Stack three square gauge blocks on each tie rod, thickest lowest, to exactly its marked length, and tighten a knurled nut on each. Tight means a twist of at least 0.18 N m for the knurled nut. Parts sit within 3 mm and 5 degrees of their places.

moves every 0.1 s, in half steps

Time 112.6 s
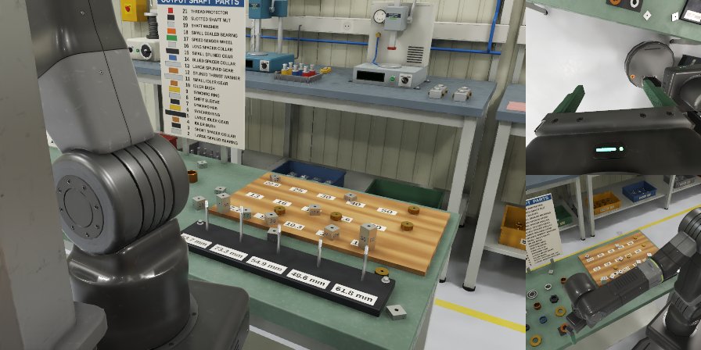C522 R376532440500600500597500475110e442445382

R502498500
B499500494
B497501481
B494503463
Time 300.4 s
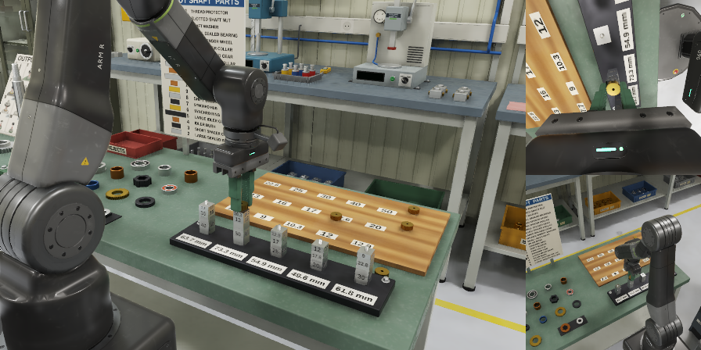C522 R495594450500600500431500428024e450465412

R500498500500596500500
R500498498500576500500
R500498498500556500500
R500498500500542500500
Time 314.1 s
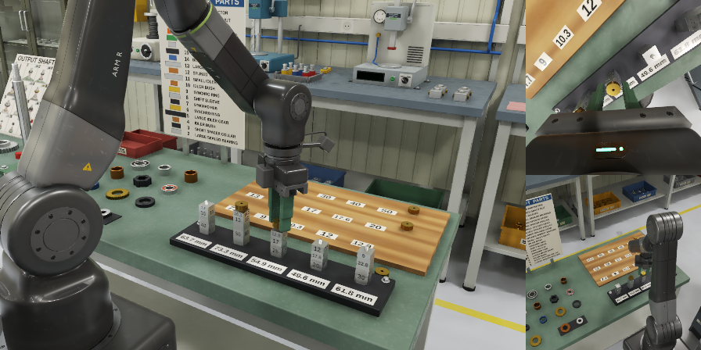C522 R514598440500600500552500415032e462468413

R498498499500386500500
R498500499500386500500
R498500500500384500500
R500500500500384500500
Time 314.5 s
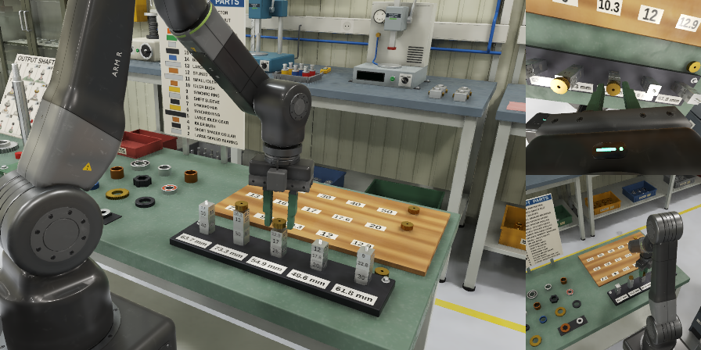C522 R513598440500600500599500483032e462468413

R500498498500384500500
R498498499500386500500
R498498499500386500500
R498498500500384500500
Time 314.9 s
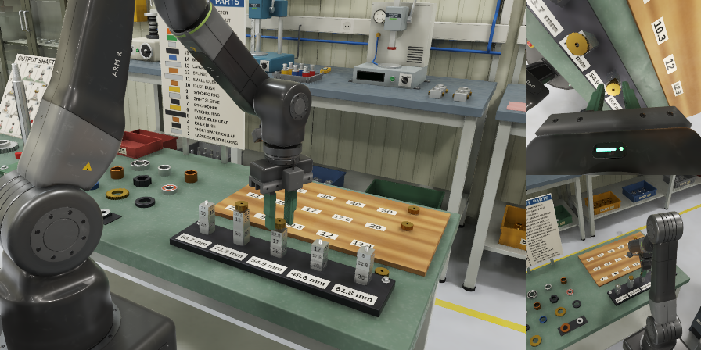C522 R513598440500600500578500563032e462468413

R500498500500384500500
R498500499500394500468
R498500499500432500500
hold
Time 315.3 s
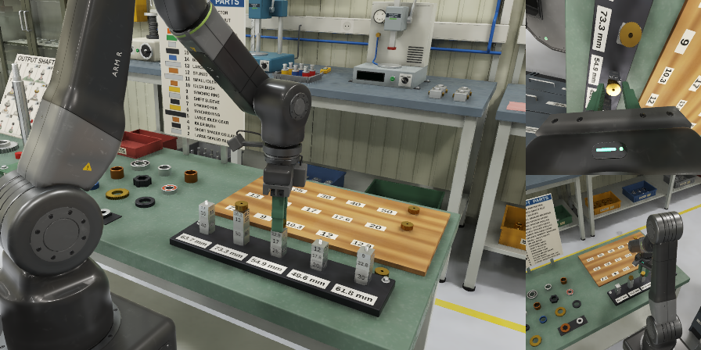C522 R513598440500600500517500598030e462468413

hold
hold
hold
R500498500500508500500
R500498500500548500500
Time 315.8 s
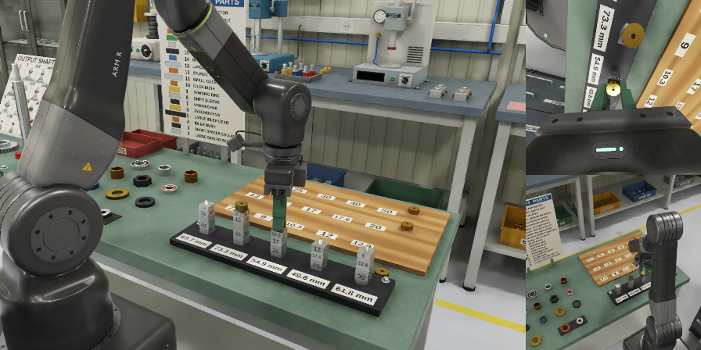C522 R513598440500600500518500598024e462468413

R500498500500590500500
R500498500500610500500
R500498500500614500500
R500498500500616500500
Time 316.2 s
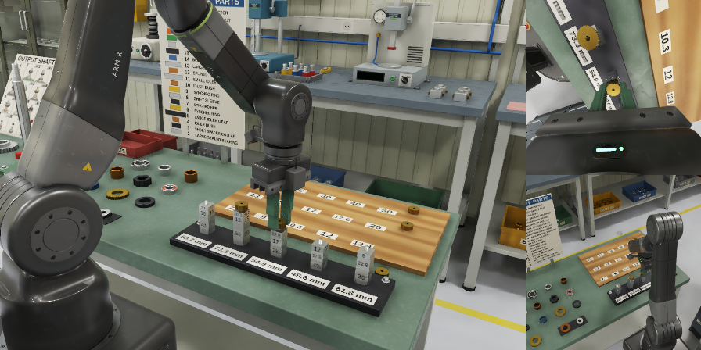C522 R513598440499600500579500561024e462468413

R500498498500616498500
R500498498500616498500
R500498498500614500500
R498498499500614500500
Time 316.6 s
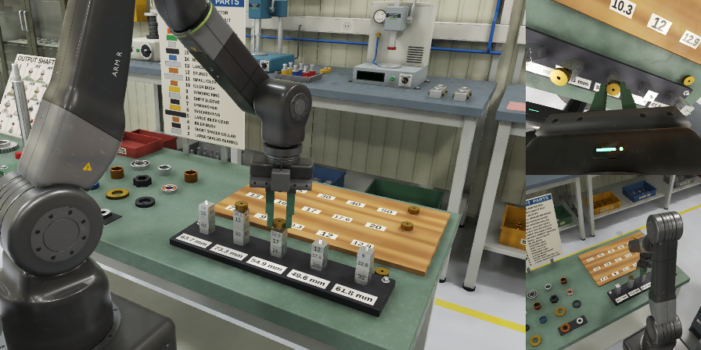C522 R513598440500600500598500480024e462468413

R498498499500616500500
R498498499500616500500
R498498499500616500500
R498498499500616500500
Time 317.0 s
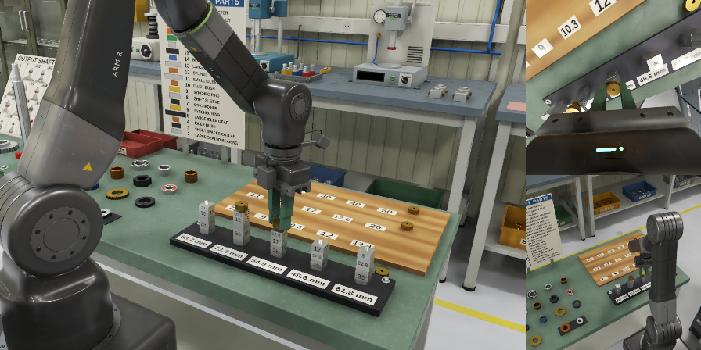C522 R514598440500600500549500413024e462468413

R498498499500614500500
R498498499500614500500
R498498500500616500500
R498498500500616500500
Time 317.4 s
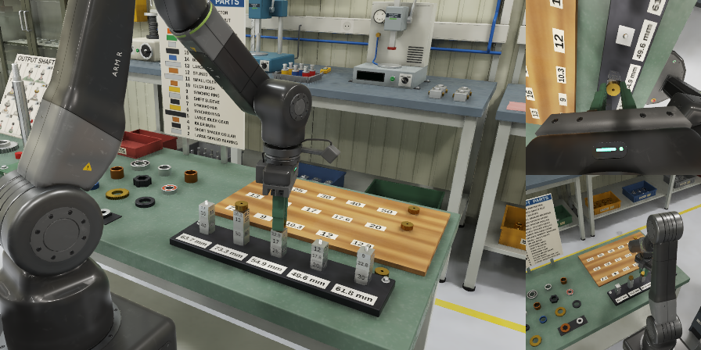C522 R514598440500600500467500406024e462468413

R498498500500616500500
R498498500500614500500
R498498500500614500500
R498498500500616500500
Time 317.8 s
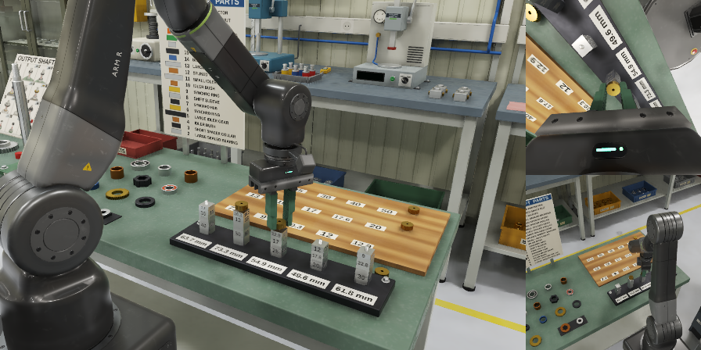C522 R513598440500600500407500462024e462468413

R498498500500616500500
R498498500500616500500
R498498500500608500500
R498498500500568500500
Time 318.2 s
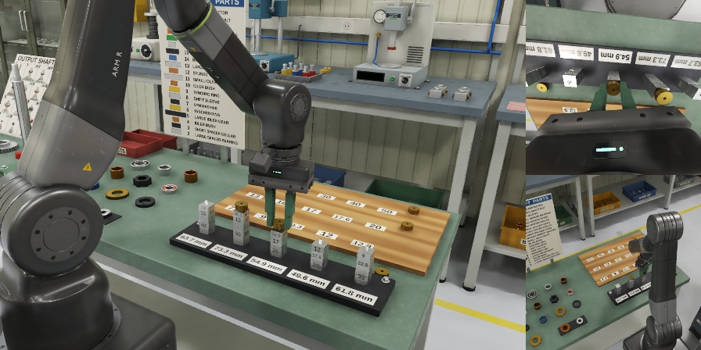C522 R513599440500600500410500544024e462468413

hold
R500498500500504500500
hold
hold
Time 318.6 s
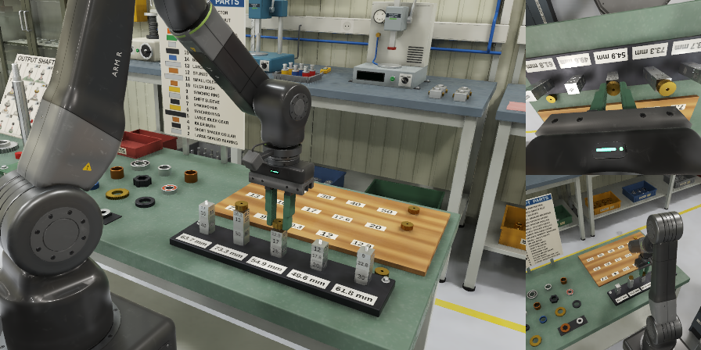C522 R513599440500600500416500554024e462468413

R498498500500498500515
R498498500500498500509
hold
hold
hold
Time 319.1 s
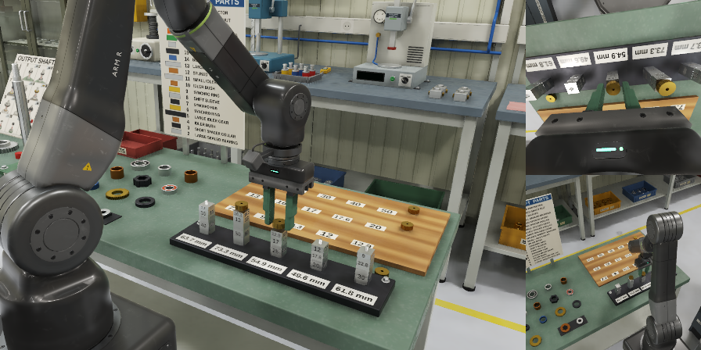C522 R513598440500600500415500553033e462468413

hold
R500500498500494500500
R500500498500454500500
R500500500500410500500
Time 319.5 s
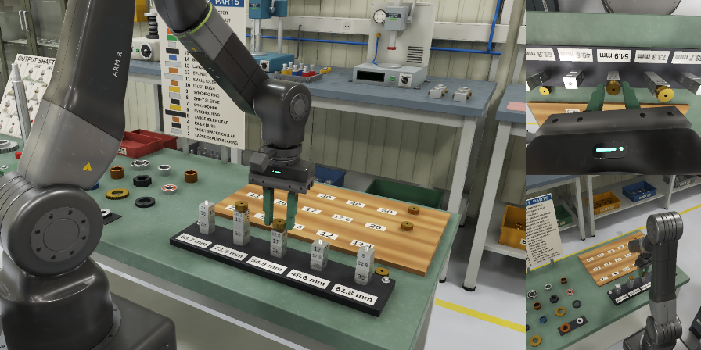C522 R513598440500600500405500532033e462468413

R498498500500390500500
R498498499500386500500
R498500499500386500500
R500500498500386500500
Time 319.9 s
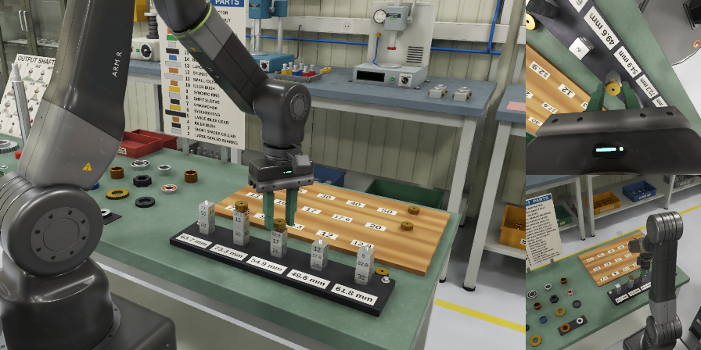C522 R513599440500600500413500451033e462468413

R500498500500386500500
R500498500500386500500
R498500500500386500500
R498500499500386500500
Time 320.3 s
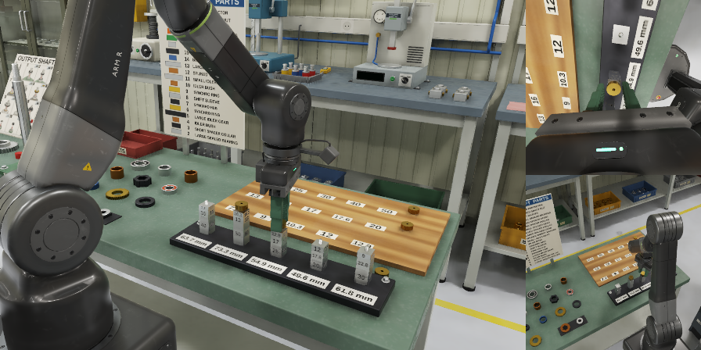C522 R513599440500600500479500402033e462468413

R498498499500386500500
R500498498500386500500
R500500500500386500500
R498500500500386500500
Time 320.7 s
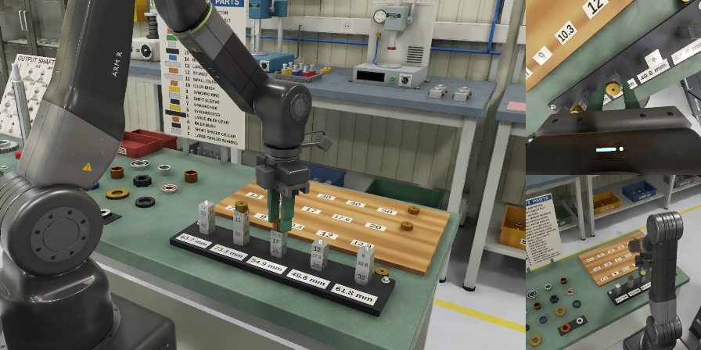C522 R514599440500600500559500419033e462468413

R498498500500386500500
R498498499500386500500
R500500498500386500500
R500500498500386500500
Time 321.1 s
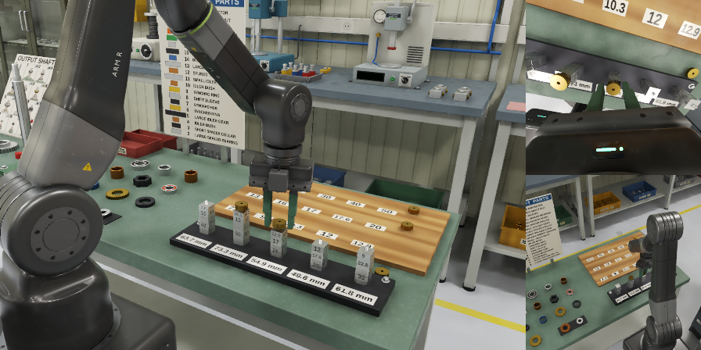C522 R513599440500600500600500491033e462468413

R500498500500384500500
R498498500500384498500
R498500499500386498500
R498500499500386500500
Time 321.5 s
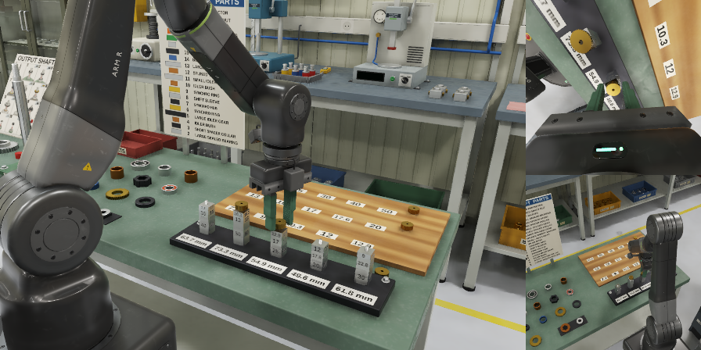C522 R513599440500600500580500561033e462468413

R500498498500386500500
R500498500500386500500
R498498500500386500500
R498500500500394500468
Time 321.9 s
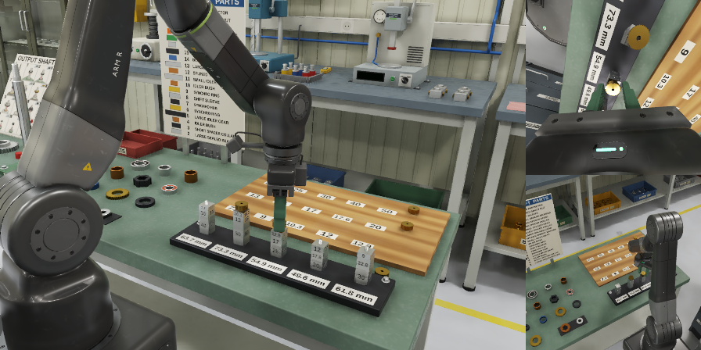C522 R513598440500600500497500600033e462468413

R498500499500432500500
hold
hold
hold
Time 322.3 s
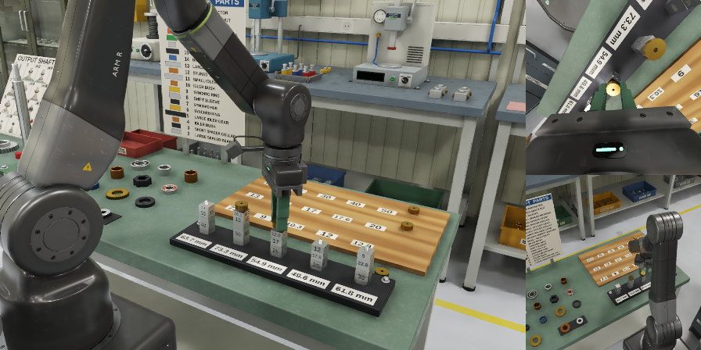C522 R513599440500600500478500597024e462468413

hold
R500498500500508500500
R500498500500546500500
R500498500500590500500
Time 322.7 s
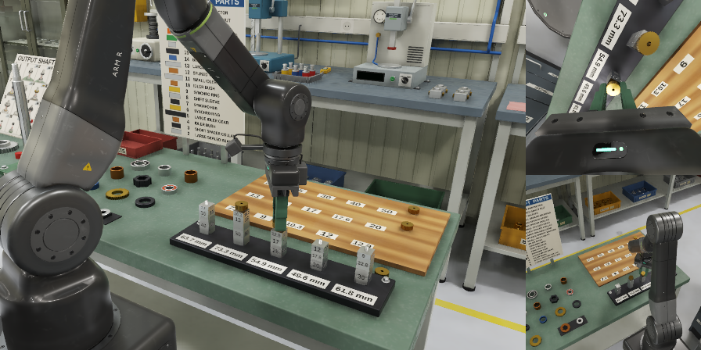C522 R513599440500600500501500600024e462468413

R500498500500610500500
R500498500500614500500
R500498500500614500500
R500498500500614498500
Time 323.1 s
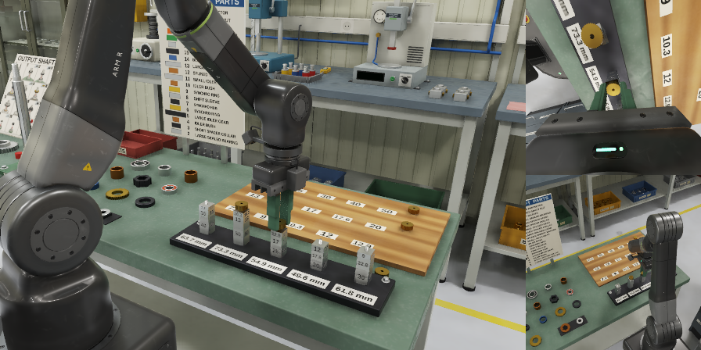C522 R513599440500600500575500566024e462468413

R500498500500614498500
R500498500500614500500
R500498498500614500500
R500498498500614500500
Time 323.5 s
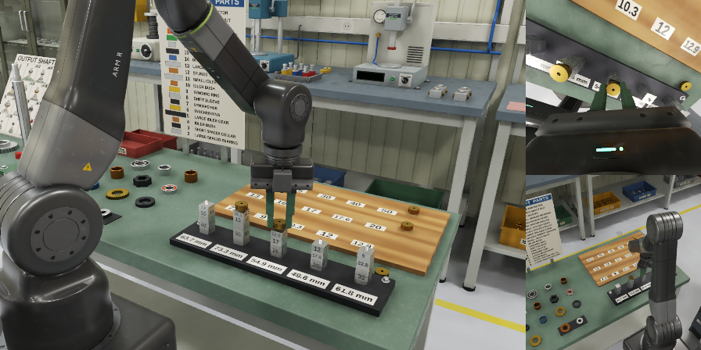C522 R513599440500600500599500488024e462468413

R498498499500616500500
R498498499500616500500
R498498499500614500500
R498498499500614500500
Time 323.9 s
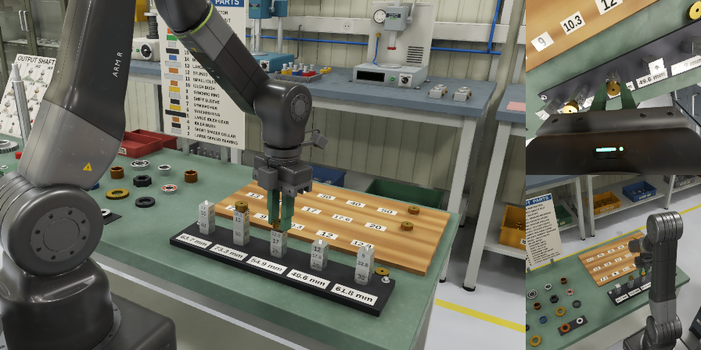C522 R514599440500600500557500418024e462468413

R498498499500614500500
R498498500500614500500
R498498500500614500500
R498498500500614500500
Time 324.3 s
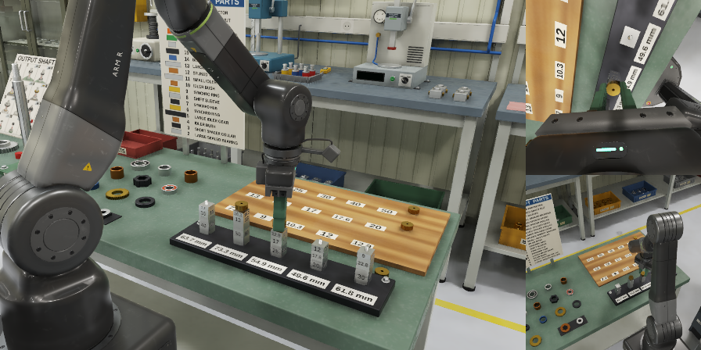C522 R514599440500600500476500403024e462468413

R498498500500614500500
R498498500500614500500
R498498500500614500500
R498498500500614500500
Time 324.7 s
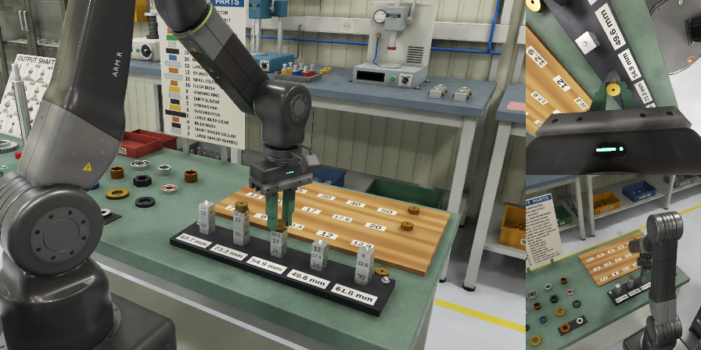C522 R513599440500600500411500453024e462468413

R498498500500614500500
R498498500500616500500
R498498500500616500500
R498498500500606500500
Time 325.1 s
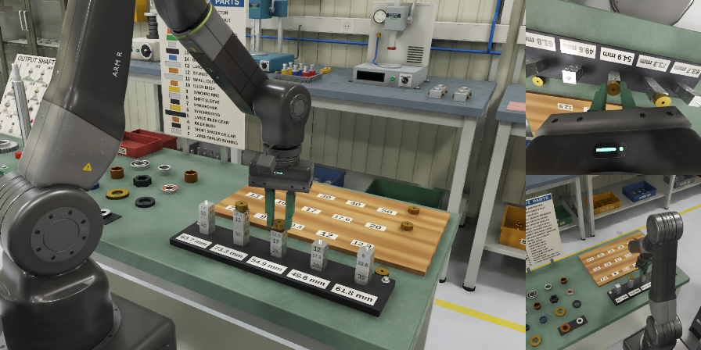C522 R513599440500600500406500535024e462468413

R498498500500566500500
R498498500500526500500
hold
hold
R500498500500498500514
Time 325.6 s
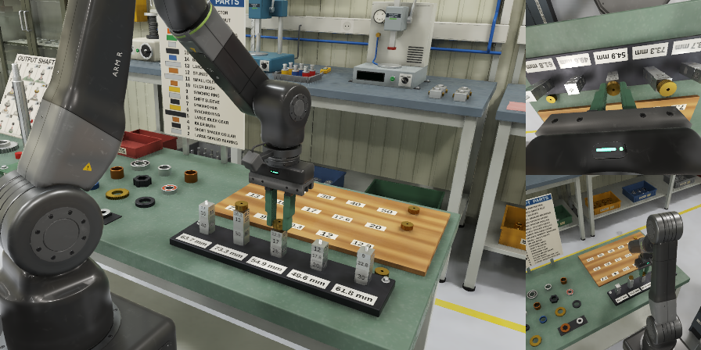C522 R513599440500600500416500554024e462468413

R500498500500498500509
hold
hold
hold
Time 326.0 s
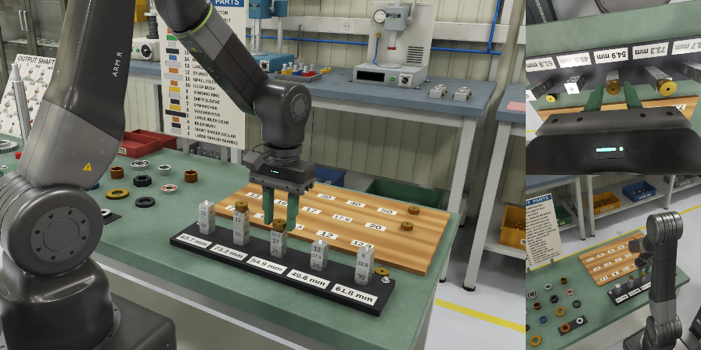C522 R514599440500600500415500553035e462468413

hold
R498500499500492500500
R498500499500454500500
R498500500500412500500
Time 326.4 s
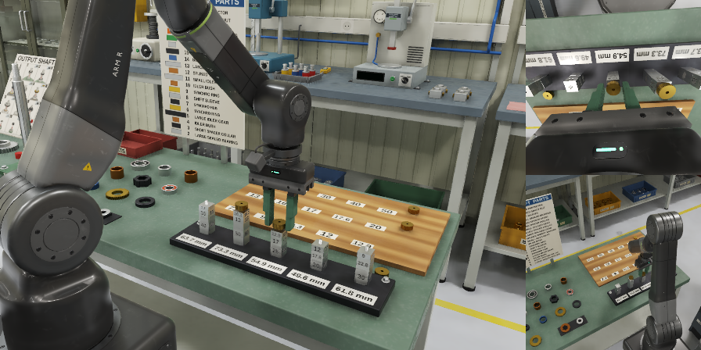C522 R513599440500600500412500548033e462468413

R498498500500390500500
R500498500500386500500
R500498498500386500500
R498500499500386500500
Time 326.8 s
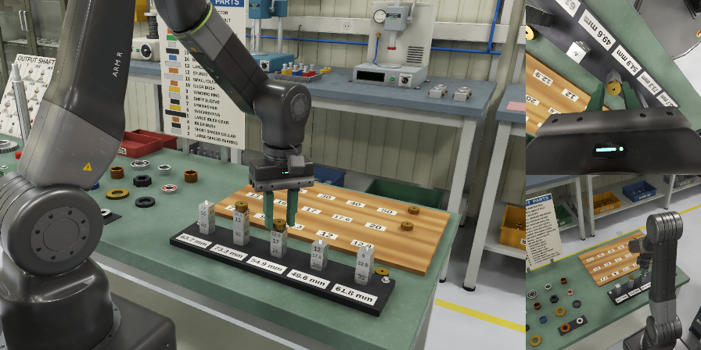C522 R514599440500600500408500461033e462468413

R498500499500386500500
R498498500500386500500
R500498500500386500500
R500498498500386500500
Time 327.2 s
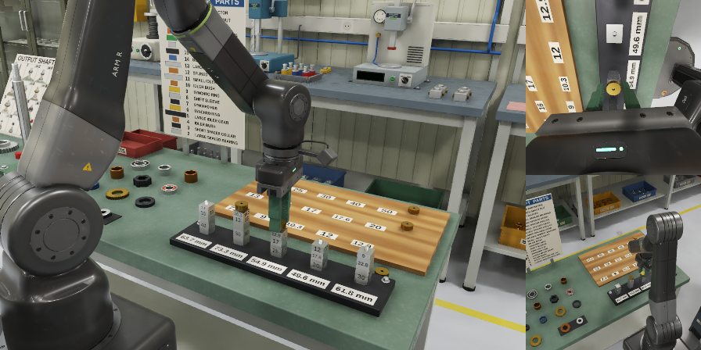C522 R513599440500600500468500405033e462468413

R500500498500386500500
R498500499500384500500
R498500500500384500500
R498498500500386500500
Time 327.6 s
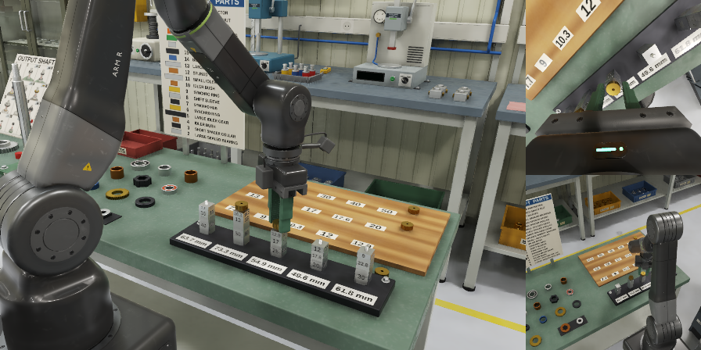C522 R513599440500600500551500414033e462468413

R500498500500386500500
R500498498500386500500
R498500499500386500500
R498500499500386500500
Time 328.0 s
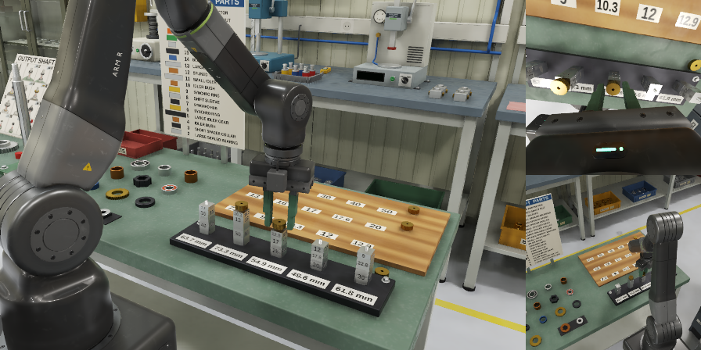C522 R513599440500600500598501481033e462468413

R498500500500386498500
R500498500500386498500
R500498498500386500500
R500498498500386500500
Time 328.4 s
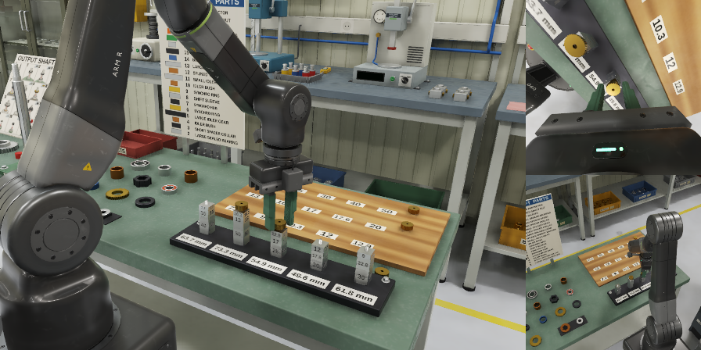C522 R514599440500600500580500560033e462468413

R498500500500386500500
R498500500500386500500
R500500498500386500500
R500498498500394500468
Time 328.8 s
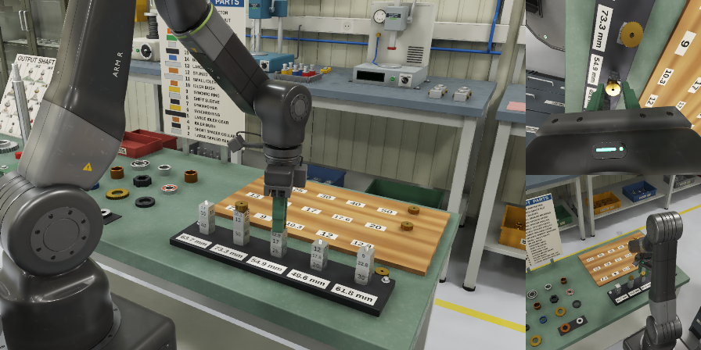C522 R514599440500600500508500600033e462468413

R498498499500432500500
hold
hold
hold
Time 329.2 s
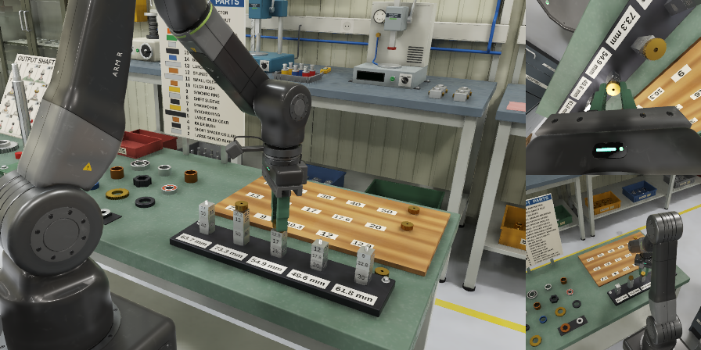C522 R513599440500600500478500598024e462468413

hold
R500500500500508500500
R500500500500546500500
R500500500500588500500
R500500500500610500500
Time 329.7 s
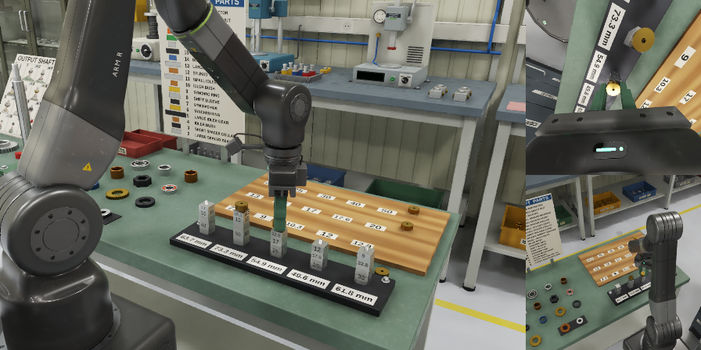C522 R513599440500600500511500599024e462468413

R500500500500614500500
R500500500500614500500
R500500500500614500500
R500500500500614500500
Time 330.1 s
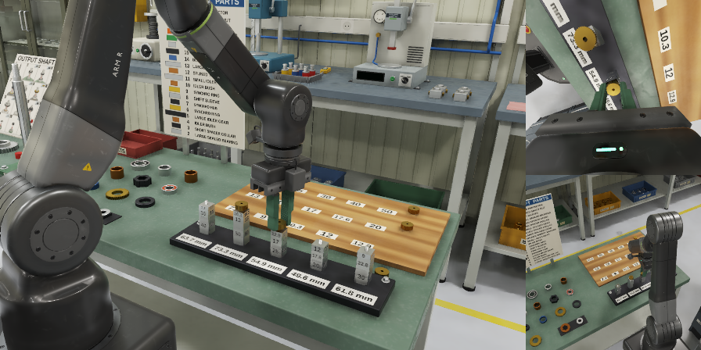C522 R513599440500600500581500558024e462468413

R500500500500614498500
R500500500500614498500
R498500499500614500500
R498500499500616500500
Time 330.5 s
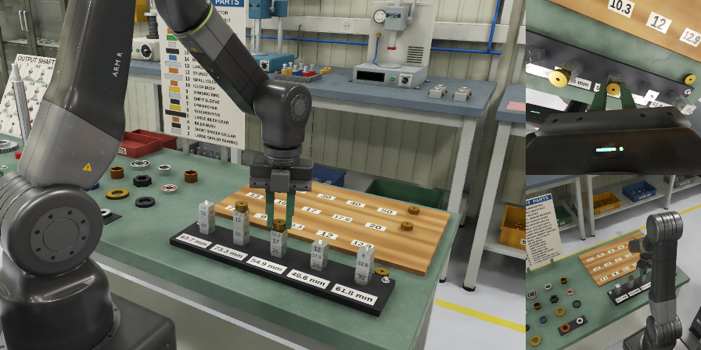C522 R513599440500600500597500478024e462468413

R498500499500616500500
R498500499500614500500
R498500500500614500500
R498500500500614500500
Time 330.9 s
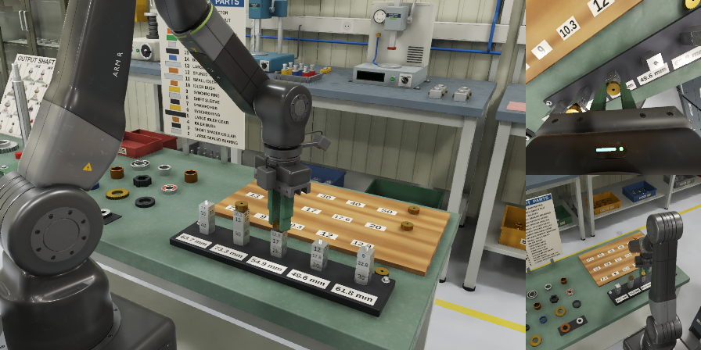C522 R514599440500600500548500412024e462468413

R498500500500614500500
R498500500500614500500
R498500500500614500500
R498500500500614500500
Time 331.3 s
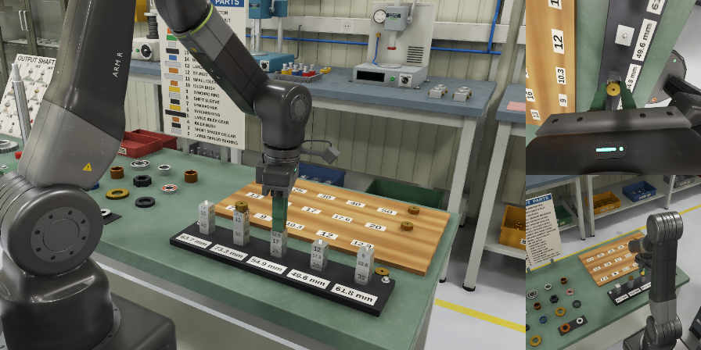C522 R514599440500600500466500406024e462468413

R498500500500614500500
R498500500500616500500
R498500500500616500500
R498500500500614500500
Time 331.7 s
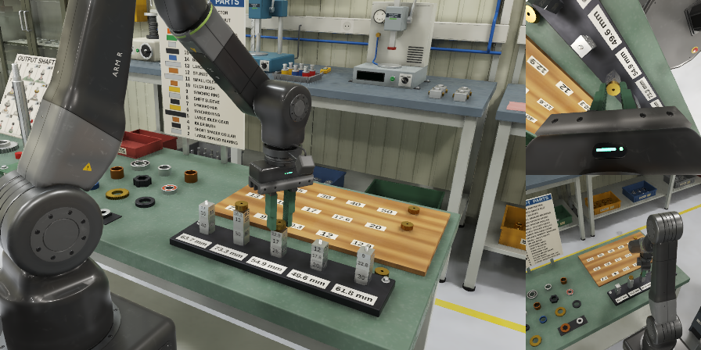C522 R513599440500600500407500464024e462468413

R498500500500614500500
R498500500500614500500
R498500500500606500500
R498500500500568500500
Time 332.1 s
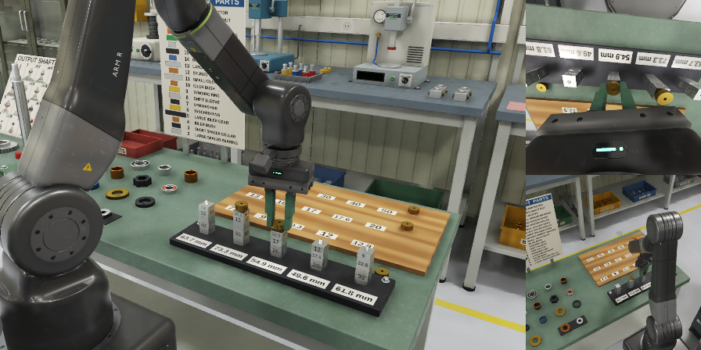C522 R513599440500600500410500543024e462468413

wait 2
R498500500500500500500
hold
R500500500500500500515
R500500500500500500509
hold
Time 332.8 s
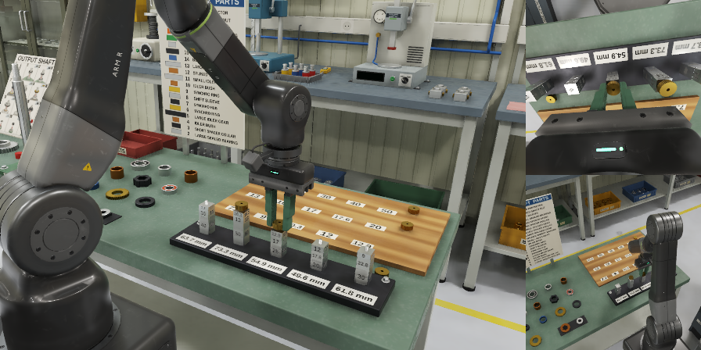C522 R513599440500600500416500554024e462468413

hold
hold
hold
R498498499500492500500
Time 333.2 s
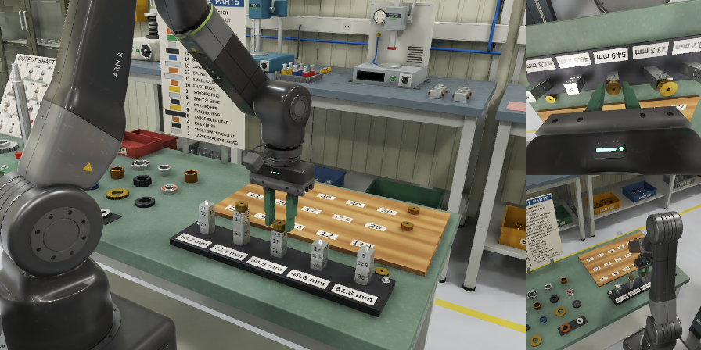C522 R514599440500600500416500554033e462468413

R498498499500452500500
R498498499500408500500
R498500500500388500500
R498500500500386500500
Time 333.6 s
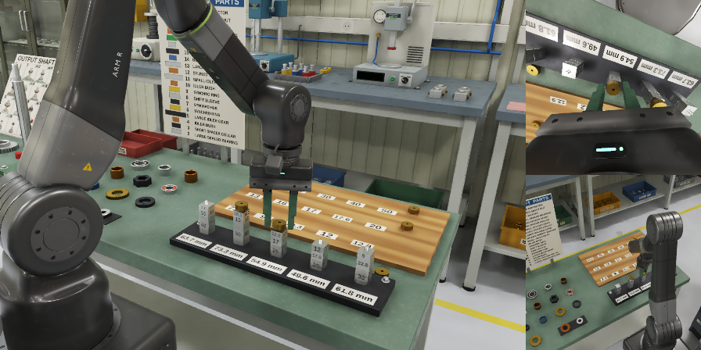C522 R513599440500600500400500501033e462468413

R500498500500384500500
R500498498500384500500
R500498498500384500500
R498500499500384500500
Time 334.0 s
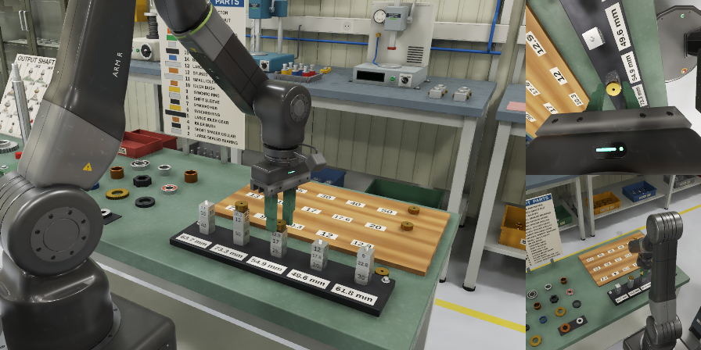C522 R514599440500600500434500425033e462468413

R498500500500384500500
R498500500500384500500
R500498500500384500500
R500498498500384500500
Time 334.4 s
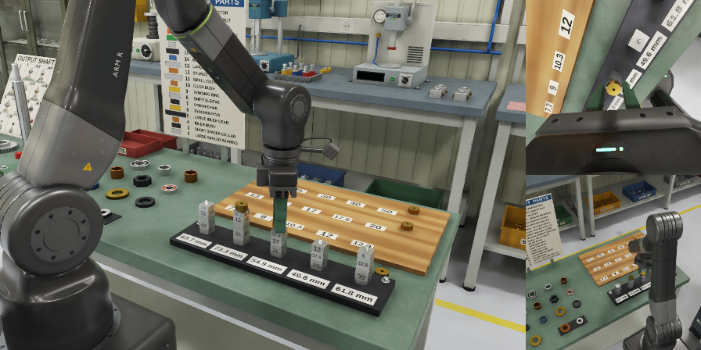C522 R513599440500600500514500401033e462468413

R500498498500386500500
R498500499500386500500
R498500500500384500500
R498500500500384500500
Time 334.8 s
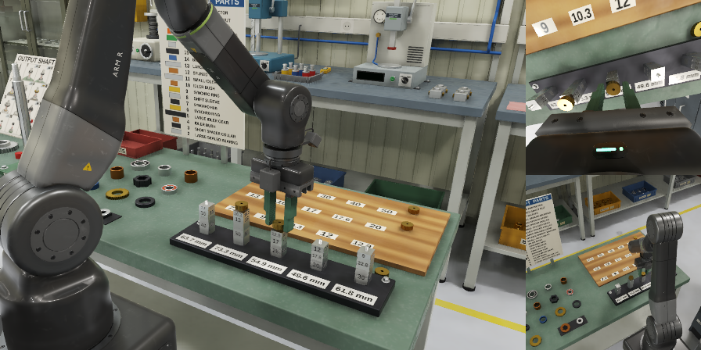C522 R513599440500600500584500445033e462468413

R500498498500384500500
R500498498500384500500
R498498500500384500500
R498500500500384498500
